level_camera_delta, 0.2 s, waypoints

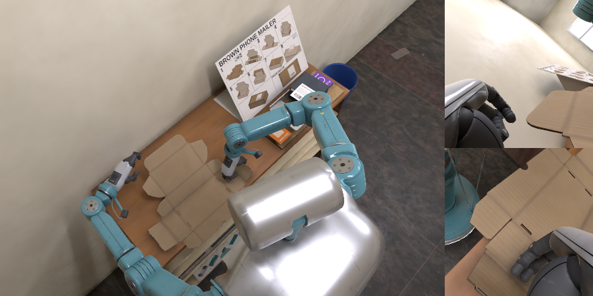R -10 1195 547, 32 89 31, -65 45 -61, 48, tips 15 12 125, 21 74 125, 4 76 125. L -363 1085 524, 34 68 65, -31 73 -61, 30, tips 16 -16 107, 16 -78 108, 6 -44 74. Base. Camera 1223, -5 88 47, 100 6 0

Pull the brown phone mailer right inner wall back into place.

R498502499506500494508t500501500i501513500m500506501 L499500500500500500499t500500500m499500500 B500500500
